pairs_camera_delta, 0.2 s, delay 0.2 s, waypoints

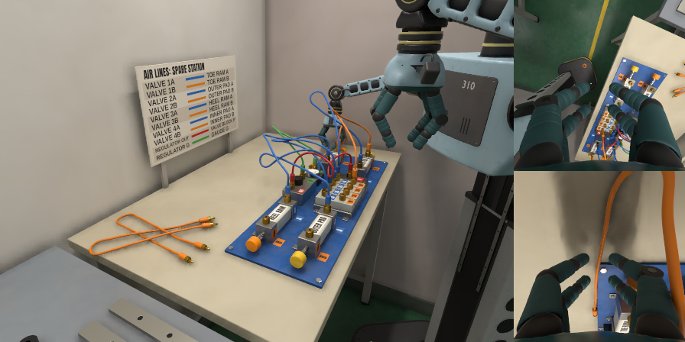R 323 -115 1380, -7 96 26, 87 18 -46, 25, tips 19 -21 131, 19 21 131, -19 21 131, -19 -21 131. L 245 -57 530, 2 92 40, -98 -7 19, 26, tips 18 21 131, 19 -21 131, -19 -21 131, -19 21 131. Base. Camera 495, -2 -92 -40

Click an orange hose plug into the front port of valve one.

R: position x=+1 y=+17 z=+5 rotation rx=+0.0 ry=-0.2 rz=+0.0 grip=+1 index index_x=+0 index_y=+1 index_z=-1 ring ring_x=+0 ring_y=+0 ring_z=+0 | L: position x=+0 y=-1 z=+0 rotation rx=-0.3 ry=+0.4 rz=+0.1 grip=+1 index index_x=+0 index_y=-1 index_z=+0 middle middle_x=+0 middle_y=+0 middle_z=+0 ring ring_x=+0 ring_y=+0 ring_z=+0 | base forward=+0 left=+0 turn_left=+0.0
